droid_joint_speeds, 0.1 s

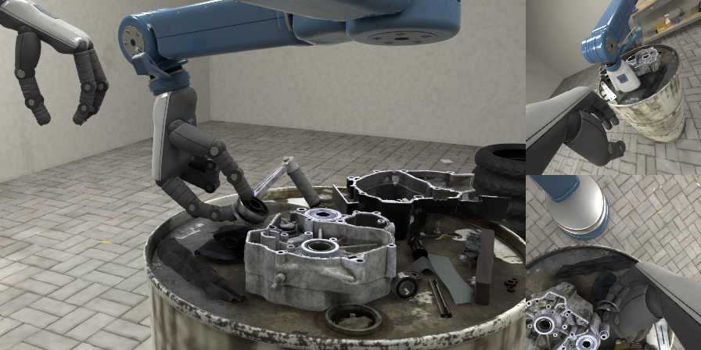R joints 81 27 -96 103 71 -99 -25, 642 -156 82, 19 -81 -56, -12 55 -83, 16, tips 21 49 176, 34 87 177, 10 86 178, -14 61 79, -31 59 72. L joints 65 58 -63 123 80 -64 4, 617 167 194, -1 -1 -100, -55 84 0, 38, tips 21 -37 177, 30 -96 178, 6 -97 178, -18 -97 173, -39 -100 155. Torso joints 440. Camera -121 -595 366, 86 44 -27, 46 -89 0

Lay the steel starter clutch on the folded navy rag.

[-0.06, 0.00, -0.04, -0.03, -0.07, 0.06, -0.01, 0.99, 0.000, 0.000, 0.000, 0.000, 0.000, 0.000, 0.000, 0.000, 0.000, 0.000, 0.000, 0.000, 0.000, 0.000, 0.000, 0.00, 0.00, 0.00, 0.00, 0.00, 0.00, 0.00, 0.72, 0.000, 0.000, 0.000, 0.000, 0.000, 0.000, 0.000, 0.000, 0.000, 0.000, 0.000, 0.000, 0.000, 0.000, 0.000, 0.001]
